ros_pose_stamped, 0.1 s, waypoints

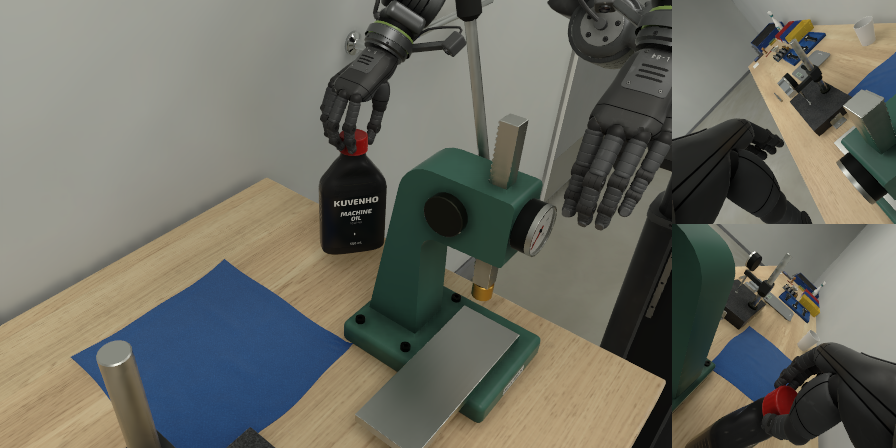R 403 -393 1115, 13 1 -99, 99 -6 13, 29, tips 13 20 104, 19 59 105, 3 65 105, -10 61 102, -23 58 92. L 470 -67 1218, 0 0 -100, -100 0 0, 81, tips 13 10 103, 18 -89 104, 3 -90 105, -11 -90 102, -24 -88 86. Camera 964 60 1513, -60 -53 -60, -66 75 0
right_pose: {position: {x: 0.4032, y: -0.3932, z: 1.1150}, orientation: {x: 0.726, y: 0.684, z: 0.053, w: 0.041}}
right_gripper: {position: 0.0293}
right_thumb: {thumb_x: 0.0132, thumb_y: 0.0199, thumb_z: 0.1043}
right_index: {index_x: 0.0187, index_y: 0.0587, index_z: 0.1054}
right_middle: {middle_x: 0.0033, middle_y: 0.0648, middle_z: 0.1049}
right_ring: {ring_x: -0.0104, ring_y: 0.0608, ring_z: 0.1018}
right_little: {little_x: -0.0230, little_y: 0.0580, little_z: 0.0919}
left_pose: {position: {x: 0.4700, y: -0.0666, z: 1.2176}, orientation: {x: 0.708, y: -0.707, z: -0.001, w: 0.000}}
left_gripper: {position: 0.0806}
left_thumb: {thumb_x: 0.0126, thumb_y: 0.0103, thumb_z: 0.1033}
left_index: {index_x: 0.0177, index_y: -0.0890, index_z: 0.1043}
left_middle: {middle_x: 0.0033, middle_y: -0.0895, middle_z: 0.1052}
left_ring: {ring_x: -0.0105, ring_y: -0.0901, ring_z: 0.1021}
left_little: {little_x: -0.0236, little_y: -0.0879, little_z: 0.0857}

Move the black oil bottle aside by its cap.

right_pose: {position: {x: 0.4222, y: -0.3875, z: 1.1188}, orientation: {x: 0.726, y: 0.684, z: 0.053, w: 0.042}}
right_gripper: {position: 0.0147}
right_thumb: {thumb_x: 0.0143, thumb_y: 0.0414, thumb_z: 0.0980}
right_index: {index_x: 0.0176, index_y: 0.0449, index_z: 0.1014}
right_middle: {middle_x: 0.0033, middle_y: 0.0595, middle_z: 0.1039}
right_ring: {ring_x: -0.0099, ring_y: 0.0586, ring_z: 0.1015}
right_little: {little_x: -0.0229, little_y: 0.0578, little_z: 0.0919}
left_pose: {position: {x: 0.4699, y: -0.0666, z: 1.2174}, orientation: {x: 0.707, y: -0.707, z: -0.001, w: 0.000}}
